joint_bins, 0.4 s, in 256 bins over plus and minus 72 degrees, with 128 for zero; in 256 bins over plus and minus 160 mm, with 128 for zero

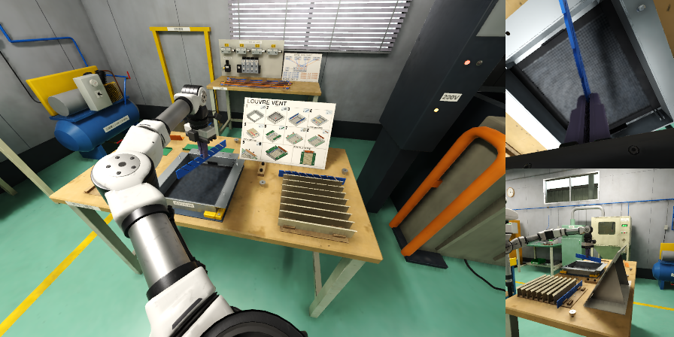R joints -47 105 93 59 76 97 19, 854 194 140, -3 2 -100, -51 -86 0, 3. Torso joints 548. Base. Head 0 39. Camera 256 0 551, 78 0 -63, 0 -100 0

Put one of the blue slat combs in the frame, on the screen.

129 125 133 97 131 131 130 1 128 128 128 128 128 128
